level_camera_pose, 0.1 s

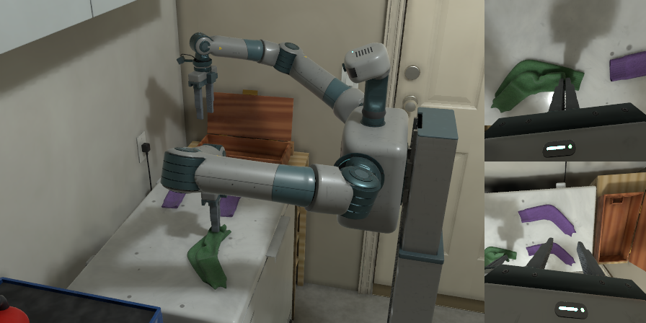R -153 719 1824, 0 100 0, 47 0 89, 62. L -105 960 1422, 0 100 0, 21 0 98, 4. Base. Camera 1854, -1 45 89, 100 2 0
R462680706500600500547500589062 L474740605500600500521500598004 B500500500

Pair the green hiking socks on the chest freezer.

L475743608500600500521500598003
